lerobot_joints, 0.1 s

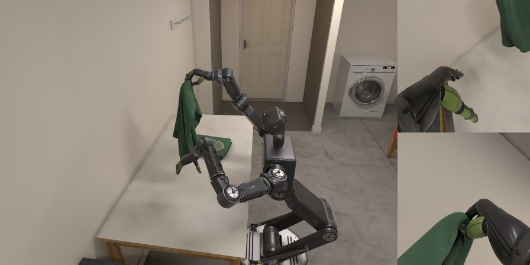R joints 137 7 -60 53 -133 80 -137, 536 -44 699, 77 10 -63, 64 -4 77, 4, tips 16 42 122, 15 63 126, 3 59 125, -13 53 122, -27 55 109. L joints 103 46 -68 102 75 -98 51, 507 208 282, 0 0 -100, -100 0 0, 96, tips 15 12 123, 21 -106 124, 4 -106 125, -13 -107 122, -28 -104 102. Torso joints 314. Base. Camera 175 1375 1201, 19 -85 -49, -98 -19 -6
{"right_j1.pos": 136.7, "right_j2.pos": 7.0, "right_j3.pos": -59.7, "right_j4.pos": 52.6, "right_j5.pos": -133.1, "right_j6.pos": 79.8, "right_j7.pos": -137.5, "right_grip.pos": 4, "right_thumb_x.pos": 16.3, "right_thumb_y.pos": 42.3, "right_thumb_z.pos": 122.3, "right_index_x.pos": 15.5, "right_index_y.pos": 62.6, "right_index_z.pos": 126.3, "right_middle_x.pos": 3.1, "right_middle_y.pos": 59.5, "right_middle_z.pos": 125.4, "right_ring_x.pos": -12.7, "right_ring_y.pos": 53.4, "right_ring_z.pos": 122.1, "right_little_x.pos": -27.3, "right_little_y.pos": 54.7, "right_little_z.pos": 109.2, "left_j1.pos": 103.5, "left_j2.pos": 46.4, "left_j3.pos": -67.8, "left_j4.pos": 101.8, "left_j5.pos": 75.3, "left_j6.pos": -97.7, "left_j7.pos": 51.3, "left_grip.pos": 100, "left_thumb_x.pos": 15.1, "left_thumb_y.pos": 12.0, "left_thumb_z.pos": 123.1, "left_index_x.pos": 21.1, "left_index_y.pos": -105.6, "left_index_z.pos": 124.2, "left_middle_x.pos": 4.0, "left_middle_y.pos": -106.2, "left_middle_z.pos": 125.3, "left_ring_x.pos": -12.5, "left_ring_y.pos": -106.9, "left_ring_z.pos": 121.5, "left_little_x.pos": -28.1, "left_little_y.pos": -104.4, "left_little_z.pos": 102.2, "t1.pos": 313.7, "forward.pos": 0.0, "left.pos": 0.0, "turn_left.pos": 0.0}

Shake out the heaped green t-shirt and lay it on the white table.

{"right_j1.pos": 136.7, "right_j2.pos": 7.2, "right_j3.pos": -59.7, "right_j4.pos": 52.8, "right_j5.pos": -133.2, "right_j6.pos": 79.8, "right_j7.pos": -137.3, "right_grip.pos": 0, "right_thumb_x.pos": 19.8, "right_thumb_y.pos": 71.0, "right_thumb_z.pos": 106.8, "right_index_x.pos": 19.5, "right_index_y.pos": 38.1, "right_index_z.pos": 116.6, "right_middle_x.pos": 4.2, "right_middle_y.pos": 48.4, "right_middle_z.pos": 120.4, "right_ring_x.pos": -12.6, "right_ring_y.pos": 53.1, "right_ring_z.pos": 121.7, "right_little_x.pos": -27.3, "right_little_y.pos": 54.6, "right_little_z.pos": 109.2, "left_j1.pos": 103.5, "left_j2.pos": 46.4, "left_j3.pos": -67.8, "left_j4.pos": 101.9, "left_j5.pos": 75.2, "left_j6.pos": -97.8, "left_j7.pos": 51.4, "left_grip.pos": 100, "left_thumb_x.pos": 15.1, "left_thumb_y.pos": 12.0, "left_thumb_z.pos": 123.1, "left_index_x.pos": 21.1, "left_index_y.pos": -105.6, "left_index_z.pos": 124.2, "left_middle_x.pos": 4.0, "left_middle_y.pos": -106.2, "left_middle_z.pos": 125.3, "left_ring_x.pos": -12.5, "left_ring_y.pos": -106.9, "left_ring_z.pos": 121.5, "left_little_x.pos": -28.1, "left_little_y.pos": -104.4, "left_little_z.pos": 102.2, "t1.pos": 313.7, "forward.pos": 0.0, "left.pos": 0.1, "turn_left.pos": 0.0}
